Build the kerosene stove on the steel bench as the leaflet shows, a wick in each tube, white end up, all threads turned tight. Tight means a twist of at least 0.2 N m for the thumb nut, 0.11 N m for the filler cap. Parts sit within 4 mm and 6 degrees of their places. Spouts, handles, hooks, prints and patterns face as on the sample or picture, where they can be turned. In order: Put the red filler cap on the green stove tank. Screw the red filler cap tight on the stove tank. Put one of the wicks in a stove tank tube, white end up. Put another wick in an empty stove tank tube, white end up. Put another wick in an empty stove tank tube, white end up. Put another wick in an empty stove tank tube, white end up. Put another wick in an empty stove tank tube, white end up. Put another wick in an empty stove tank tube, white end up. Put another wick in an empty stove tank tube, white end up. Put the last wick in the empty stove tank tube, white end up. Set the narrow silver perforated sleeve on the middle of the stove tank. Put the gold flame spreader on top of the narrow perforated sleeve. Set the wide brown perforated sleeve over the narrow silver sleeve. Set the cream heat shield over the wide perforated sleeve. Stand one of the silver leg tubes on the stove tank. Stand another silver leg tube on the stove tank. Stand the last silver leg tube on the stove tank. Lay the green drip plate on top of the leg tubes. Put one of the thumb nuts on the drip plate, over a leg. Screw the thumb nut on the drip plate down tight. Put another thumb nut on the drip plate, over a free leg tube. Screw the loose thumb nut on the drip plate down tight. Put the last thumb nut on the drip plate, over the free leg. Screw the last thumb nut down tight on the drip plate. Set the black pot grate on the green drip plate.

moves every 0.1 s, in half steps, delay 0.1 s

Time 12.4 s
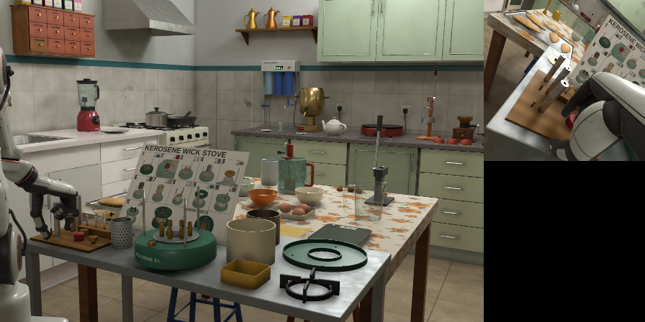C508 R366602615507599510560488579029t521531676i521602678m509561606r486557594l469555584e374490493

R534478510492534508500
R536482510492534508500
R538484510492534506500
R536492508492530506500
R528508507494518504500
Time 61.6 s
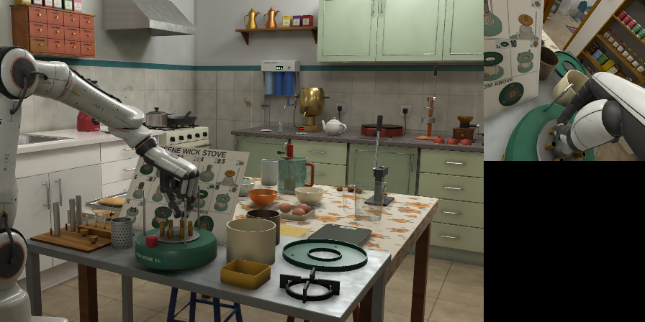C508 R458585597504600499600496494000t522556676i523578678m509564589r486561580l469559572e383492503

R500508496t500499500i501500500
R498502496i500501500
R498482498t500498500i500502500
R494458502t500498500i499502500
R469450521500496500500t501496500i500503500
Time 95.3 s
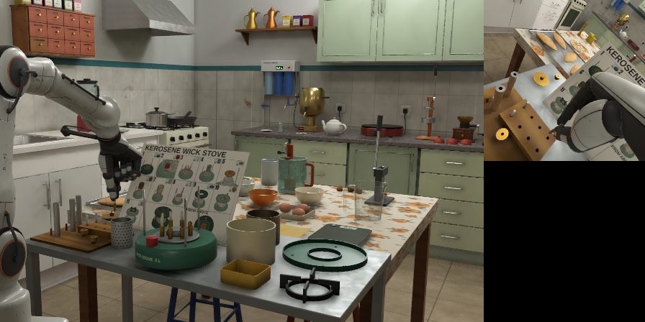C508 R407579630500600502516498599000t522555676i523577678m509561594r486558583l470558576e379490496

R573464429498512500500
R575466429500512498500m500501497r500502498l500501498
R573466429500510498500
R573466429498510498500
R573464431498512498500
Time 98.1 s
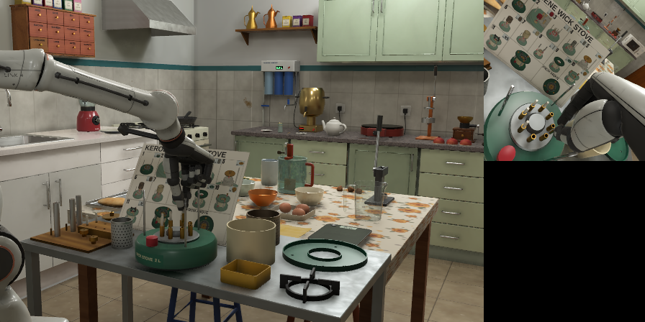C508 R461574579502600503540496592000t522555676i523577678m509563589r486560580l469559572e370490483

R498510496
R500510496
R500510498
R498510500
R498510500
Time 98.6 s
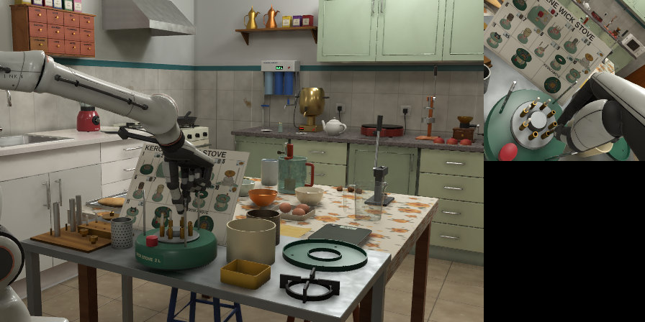C508 R461576578502600503540496592000t522555676i523577678m509563589r486560580l469559572e371490483

R500510500
R500512498
R500512498
R500514500
R500514500
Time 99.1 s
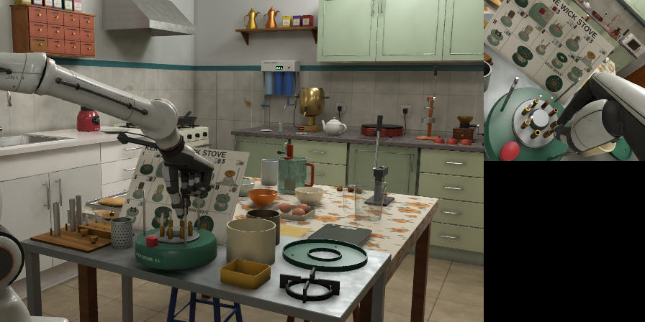C508 R461579578502600504540496592000t522555676i523577678m509563589r486560580l469559572e371490483

R498516500
R498516500
R500516500
R500516498
R500516498
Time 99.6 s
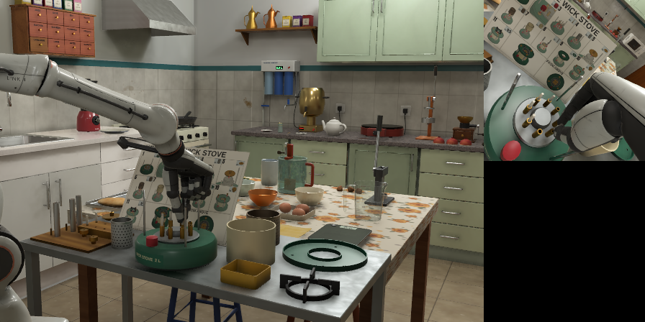C508 R461582579502600504540496592000t522555676i523577678m509563589r486560580l469559572e372490484

R500514500
R500514500
R498514500
R498512500
R500500500
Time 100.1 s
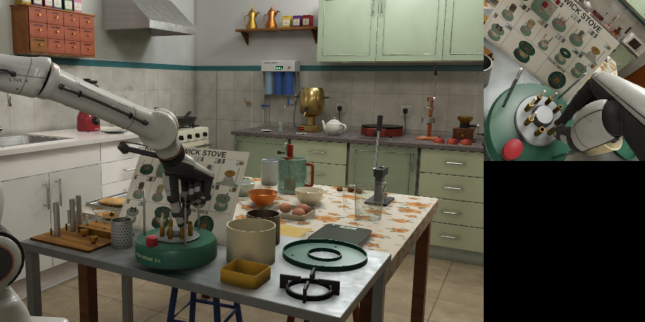C508 R461585579502600504540496592000t522555676i523577678m509563589r486560580l469559572e372490484

hold
hold
Ri502485495m500501500r499501499
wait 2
Rt502512496i502489496
R498502500t501504499i501496499
R498500500t500499500i500501500
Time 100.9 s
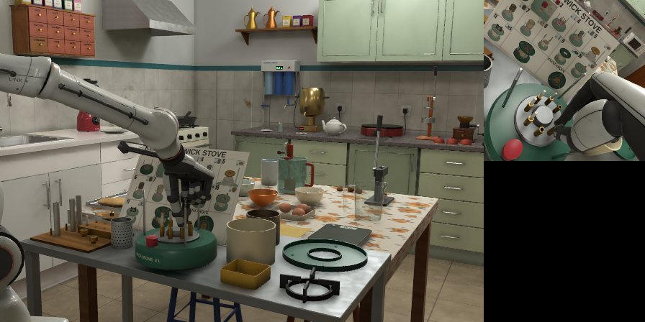C508 R461585579502600503540496592000t522555676i523578678m509564589r485561579l469559572e372490484

R498494500t500499500i500501500
R500476498t500498500i499502500
R500450498t500498500i499502500
R500420500t500495500i499506500m500499502r500499502l500499502
R496404502t500496500m500500503
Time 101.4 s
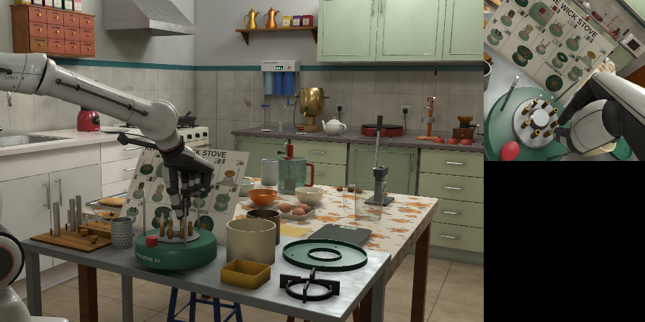C508 R461577578502600504540496592000t521552677i523580678m509564590r485561579l469559572e371490483

R490396506m500496507r500499507l501497507
R479402515m500498510r500499505l501499504
R455424534498496500500m500500505r500498509l501498507
R432454551498490502500m500500503l501499506
R421492560498488502500m499500503r500499506l501499505
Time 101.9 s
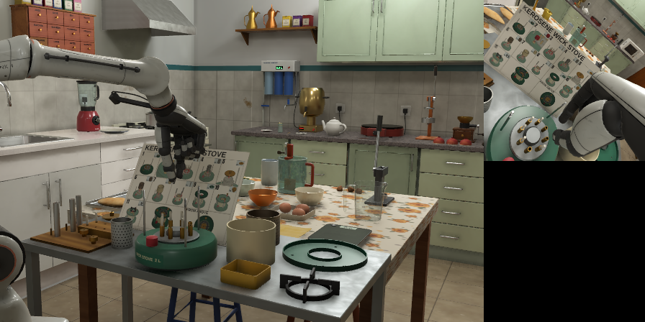C508 R452553585502600503537497593004t521548676i522586679m509562599r486557590l469556582e368491479

R419518562500488502500
R417534562500488502500m500500503r500500502l501500501
R419538562500488502500m500500503
R419540562500486502500m500501503
R419540562502486502500
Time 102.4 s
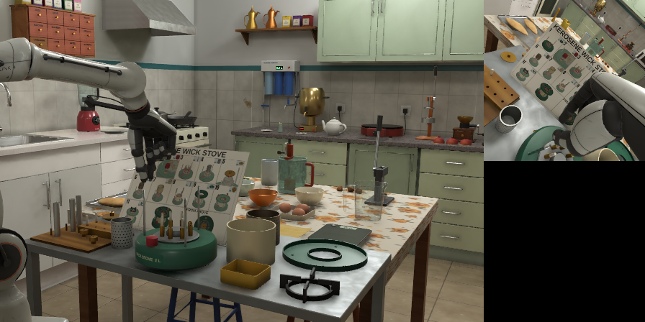C508 R430561602502600501526499597004t521548676i522586679m509561605r486557594l470556584e371490479

R419538562502488502500
R421538560502488502500
R421538560502488502500
R421540560500488502500
R421538560500488502500
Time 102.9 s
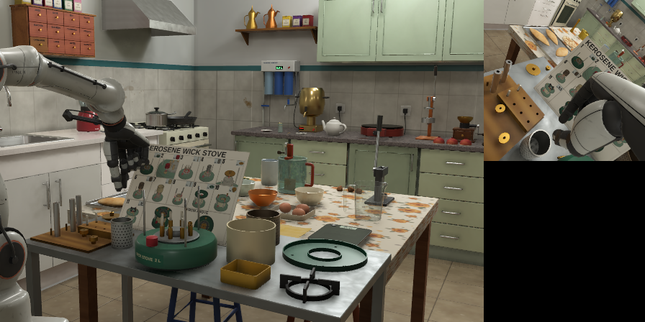C508 R408571618501600500515500599004t521548676i522586679m509562605r486557594l470556584e376490487

R421538560502488502500
R421540560502488502500
R422544557502488502500
R426550555502490504500
R432560551502492504500
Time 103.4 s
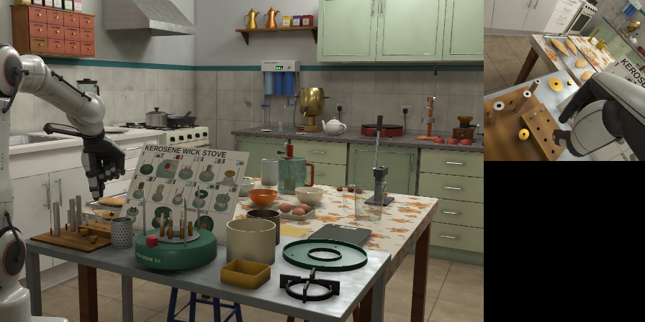C508 R387583634501600499504501600004t521548676i522586679m509562605r486557594l470556584e378491501

R454568536502496502500
R473572519
R488560507
R500542500
R502520498
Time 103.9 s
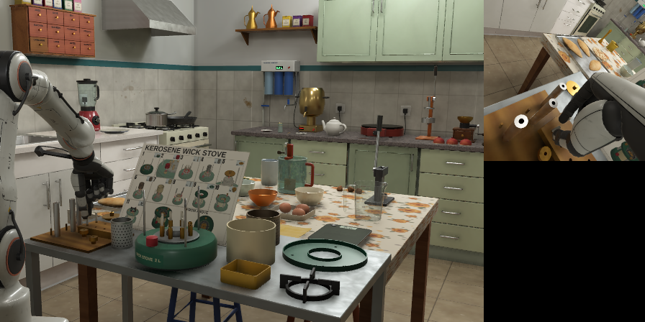C508 R379599640500600499502501600004t521548676i522586679m509562605r486557594l470556584e377493511

hold
R502498498
hold
hold
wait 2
R502498496
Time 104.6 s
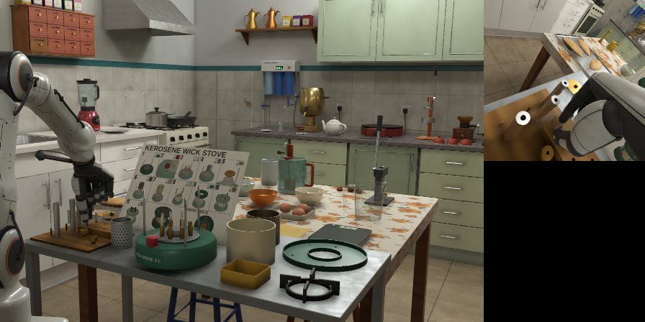C508 R379600640500600500503500600004t521548676i522586679m509562605r486557594l470556584e377493511

hold
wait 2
R500498500t500505500i501493500
R502500502
R502500500i501493499
Rt500504500i501493499
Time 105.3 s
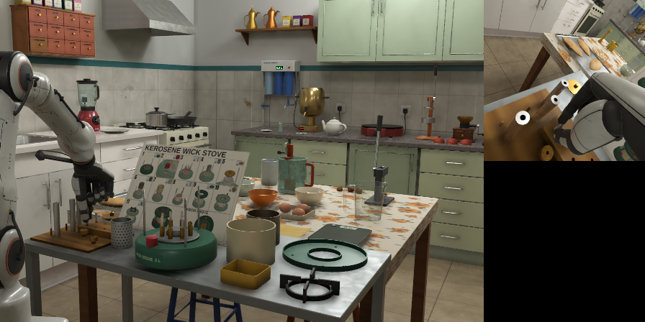C508 R380600640500600500503500600000t521552677i523580679m509562605r486557594l470556584e377493511

Rt500500499i500498500
Rt501506498i501494498m500500498r500500499l500500499
R500496498t501512496i502488495m500499495r500500496l501500496
R500480498t502516495i503485494
R502460498m500500495r500500496l501501496
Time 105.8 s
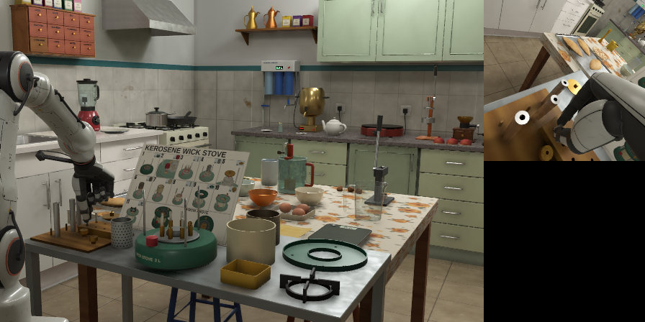C508 R380600640500600500503500600000t522553676i523576678m509561602r486557591l470556582e377493511

R510438494m500500495r500500496l501501496
R521426485r500501496
R543424470500498500500m500500496r500501496l500501497
R564436457500496500500m500500496r500501496l500501497
R578454447500494500500
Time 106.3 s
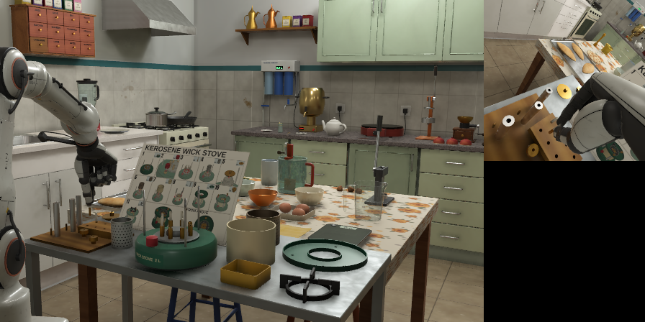C508 R386582636500600501502499600000t522554676i524576678m509562595r486558585l470557576e378491501

R586466442500492500500m500501496r500501496l500501497
R588474442500492500500
R590480442498492500500
R588484442498492500500t502515495m500502498r499502499l500501499
R590482442498492500500
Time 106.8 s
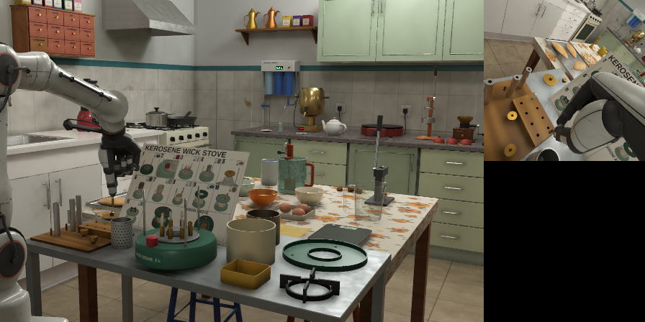C508 R409574621500600502494498600000t522554676i524576678m509563590r486559580l469559573e378490492

R590480442498492500500
R590480442500494498500
R592482442500494498500
R588482442498492500500
R588482444498492500500
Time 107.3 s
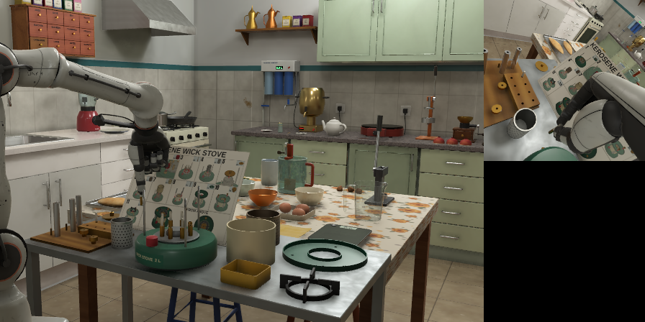C508 R431569607500600503488497599000t522554676i524576678m509565589r486560580l469559572e378490490

R590482442498492500500
R592486442498492500500
R590492442498494498500
R586510444498496498500
R576528451
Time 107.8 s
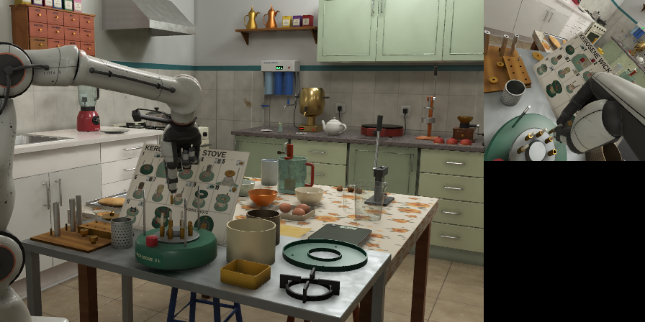C508 R457565590500600504481496598000t522554676i524576678m509565589r486560580l469559572e387491495

R547540470
R518540489
R504528498
hold
hold
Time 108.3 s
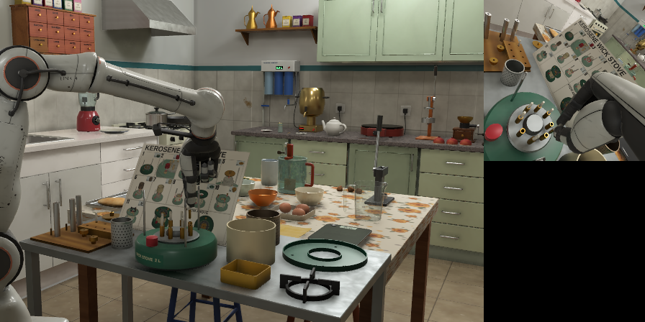C508 R466574585499600504480496598000t522554676i524576678m509565589r486560580l469559572e391492497

hold
hold
hold
R496500500
hold
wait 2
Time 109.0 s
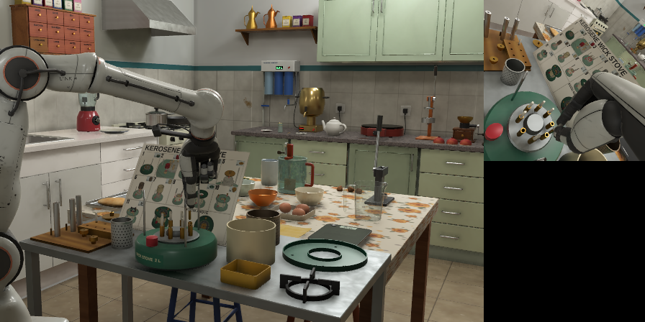C508 R466574585500600503481497598000t522554676i524576678m509565589r486560580l469559572e391492497

R500500500
R500506500
R500510500
R500510498t503515495r500501499
R500510498
R500510500
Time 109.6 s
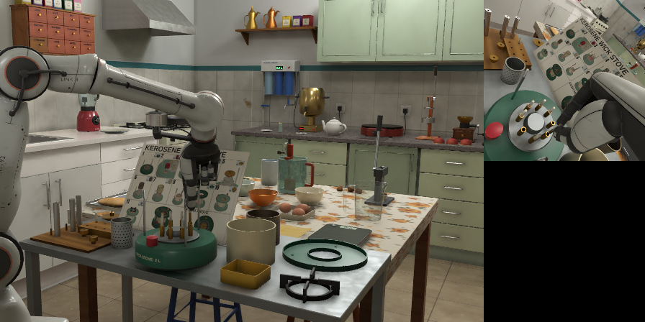C508 R466576585500600503480497598000t522554676i524576678m509565589r486561580l469560572e392492497

R498510500
R498510500
R498510498
R500510498
R500512500
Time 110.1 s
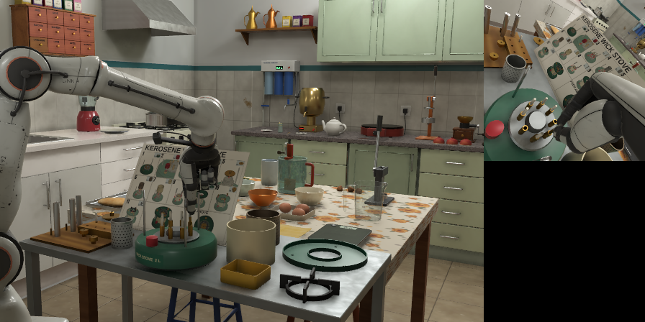C508 R466579585500600503481497598000t522554676i524577678m509565589r486561579l469559572e392492497

R500514500
R498514500
R498514498
R498514498
R500514498
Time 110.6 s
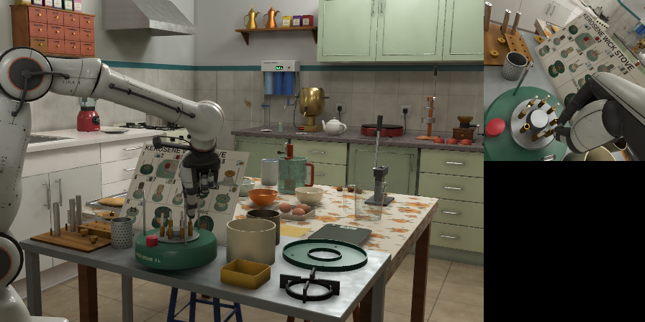C508 R466582585500600503480497598000t522554676i524577678m509565589r486561579l469559572e393492498

R500514500
R498514500
R498514500
R500514498
R500514498
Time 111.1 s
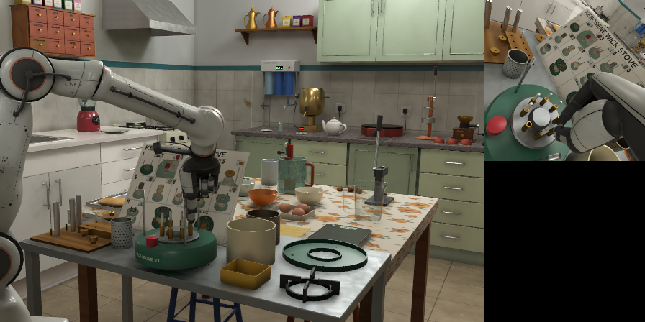C508 R466585585500600503480497598000t522554676i524577678m509565589r486561579l469559572e394492498

R498510500
hold
R498498500
hold
hold
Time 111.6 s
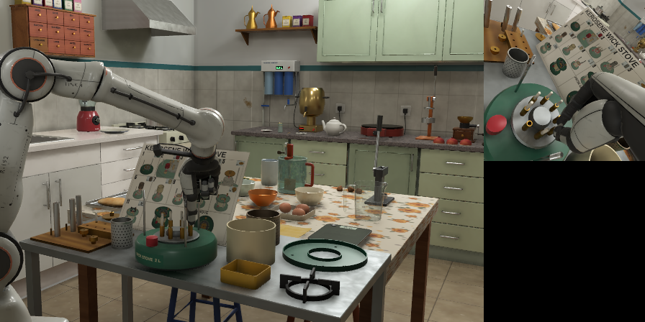C508 R466585585500600503480497598000t522554676i524576678m509565589r486561579l469559572e394492498

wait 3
R498502498t502508498i501493498
Rt500499500i500499500
R498500500i500501500
R498494500t500498500i500501500
R498474500t500498500i500502500
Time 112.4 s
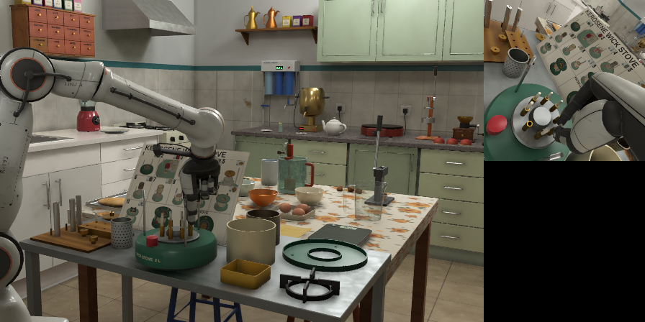C508 R466585585500600503480497598000t522552676i524578678m509565589r486561579l469559572e393492498

R494450502i500503500
R479432515t500497500i499504500
R455432534500502500500t500498500i499505500m500497505r500500504l501498505
R434454551498508500500t500498500i499504500m500499505r500498505l500498504
R419482562498514502500i499503500m500500508r500497510l501497508
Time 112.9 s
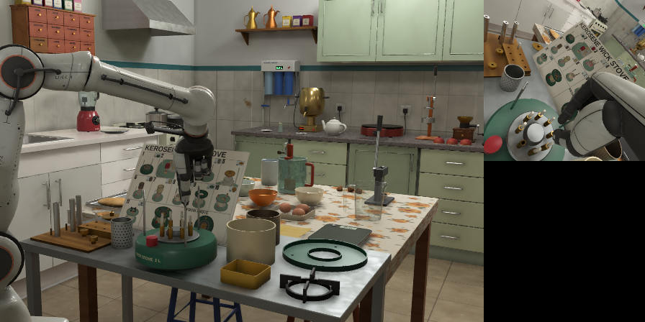C508 R457570592500600503483497599003t522549676i523584678m509562593r486560583l469558576e387491496

R413504564500518500500m500500505r500499506l500499505
R415514564502520500500m500496507r500500505l500500504
R413518566502522500500m500498506r500500503l501500502
R415518566502522500500m500500506r500500503l501500502
R413518566502520500500m500501503r500499502l501500502
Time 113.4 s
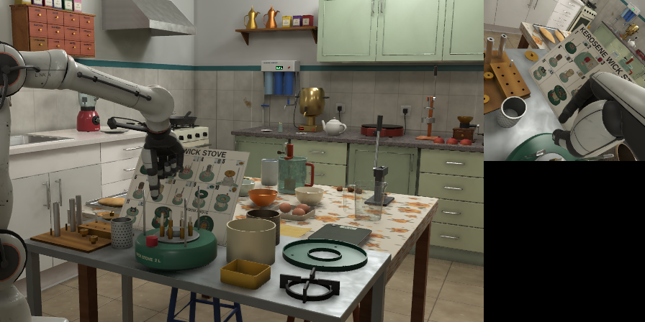C508 R434574610500600501502499600003t522548676i523585678m509561603r486558592l469556582e380490492

R415516566502520500500m500501502r500499502l500500502
R415518566502522500500
R415518566502522500500l501499501
R415518566502520502500
R415520566502520502500
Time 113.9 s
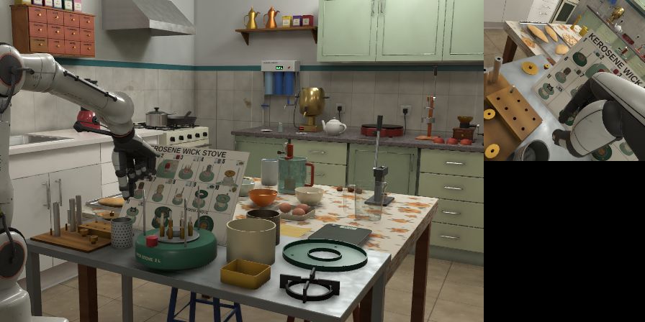C508 R411579628500600500522500598004t522548676i523585678m509562605r486557594l470556584e379491497

R417520564500520500500
R417522564500520500500
R419530564502518500500
R423540559502514500500
R444556543
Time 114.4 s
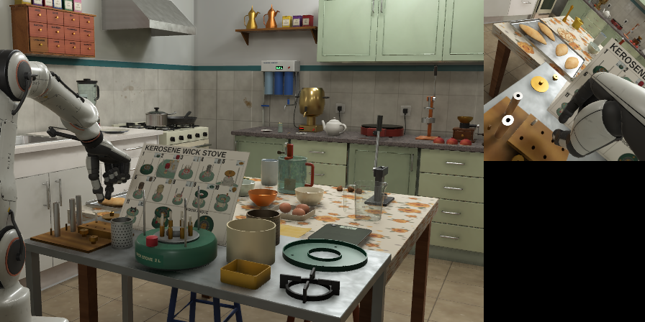C508 R389587645501600499538500593004t522548676i523585678m509562605r486557594l470555584e377494512

R467568523502502502500
R488558509
R498540500
R502518496
hold
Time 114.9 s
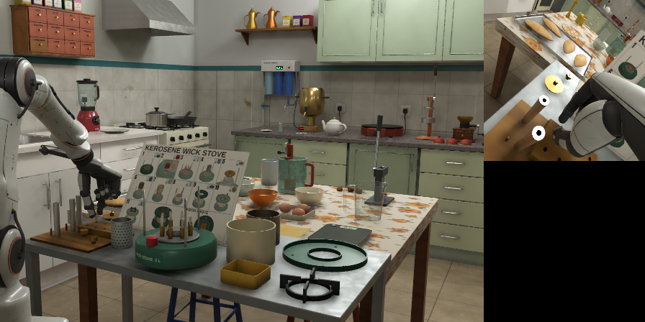C508 R384600648500600500539500592004t522548676i523585678m509562605r486557594l470555584e376496519

R502498498
hold
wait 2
R504498498
hold
hold
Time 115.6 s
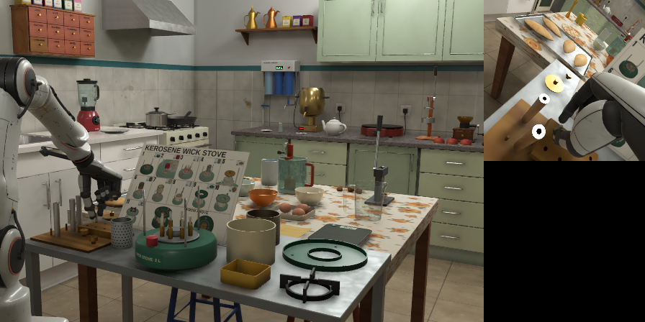C508 R384600648500600500539500592004t522548676i523585678m509562605r486557594l470555584e376496519

hold
R502498496t499503501i500495500
R502500496
Rt499504500i500494500
Rt500506500i500494500
Rt501506500i501494500
Rt500501499i500498499
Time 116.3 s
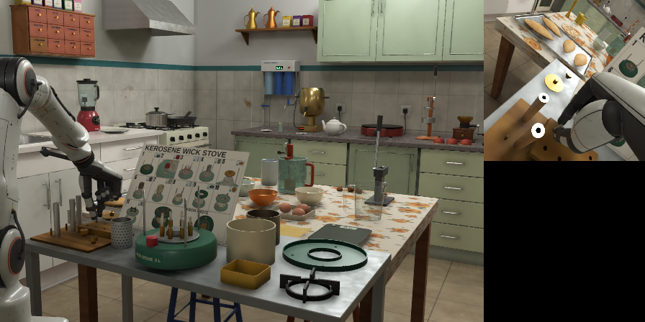C508 R385600648500600500539500592000t521553677i523579679m509562605r486557594l470555584e376496519

R500496496t501506497i502492497m500500499r500500499l500500499
R500480496t501512495i502487495m500500496r500500496l500500496
R504460496t502517494i503483494m500499495l501500496
R517440485m500500495r500500496l501501496
R537430472500504500500m500500495r500500496l501501496
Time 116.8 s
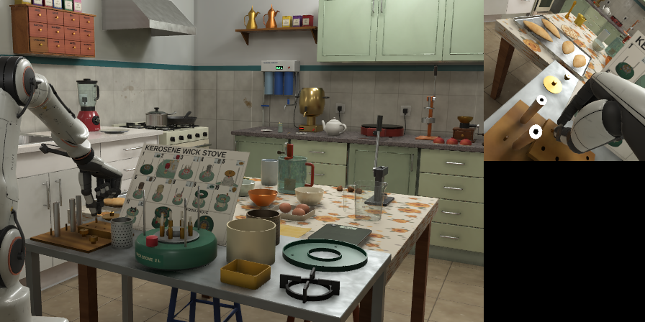C508 R385595648500600500539500592000t521554676i523577678m509561601r486557590l470556581e376495515

R560436457500510500500m500500496r500500496
R576452447500516500500t502515495m500500496r500501496l500501497
R585462438500520498500m500500496r500501496l500501497
R587470436500522498500m500500496r500501496l500501497
R589472436500524498500m500500496r499501497l500501497
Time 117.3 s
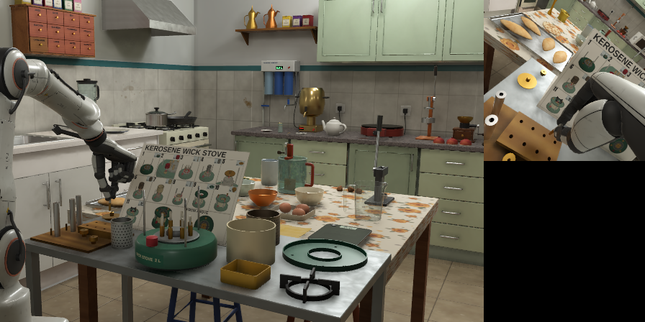C508 R403581635500600501550499587000t521555676i524577678m509562594r486558583l470557575e378491501

R589474436498524498500
R589474436498524498500t503515495m500502498r499502498l500501498
R587476438500522496500
R589476438500522496500
R587474438500524498500m500501499r500502499
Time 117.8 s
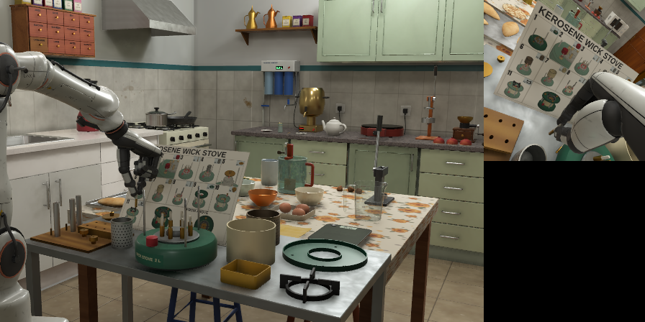C508 R425574620501600502566498575000t521555676i524577678m509563590r486559580l469559572e377490492

R587474436498524498500
R587476436498524496500
R589478438500524496500
R589482438500522496500
R587498440498516498500
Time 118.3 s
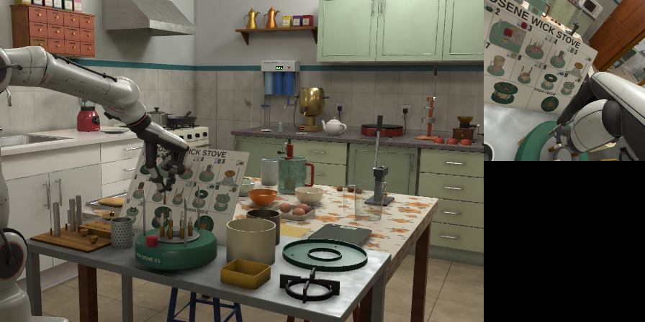C508 R449568604502600503580496559000t521555676i524577678m509564589r486561579l469559572e376490487

R578518445498510498500
R550534464
R519540485
R504528498
hold
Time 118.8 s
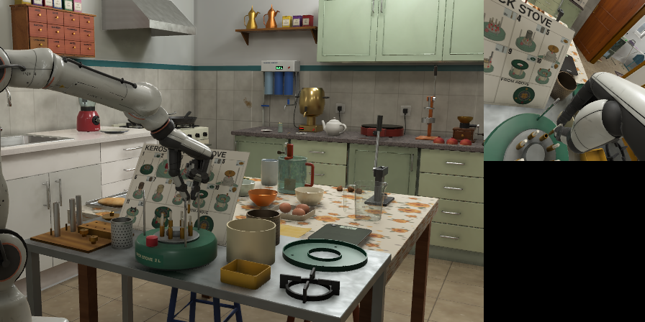C508 R465573593503600502585496553000t521555676i524577678m509564589r486561579l469559572e376490487

hold
hold
hold
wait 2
R498500500
hold
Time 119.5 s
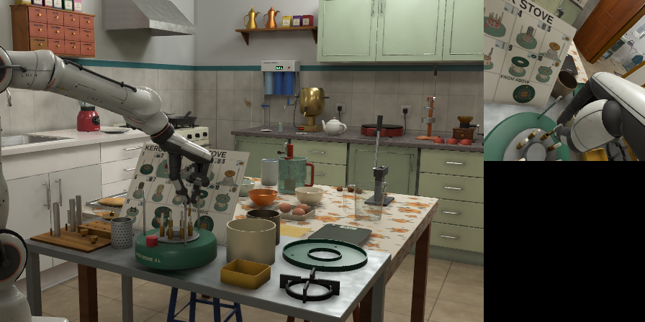C508 R465574593504600502585496553000t521555676i524577678m509564589r486561579l469559572e376490487

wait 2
R500502500
R502506500t504515496
R502510498
R502510498
R502510498
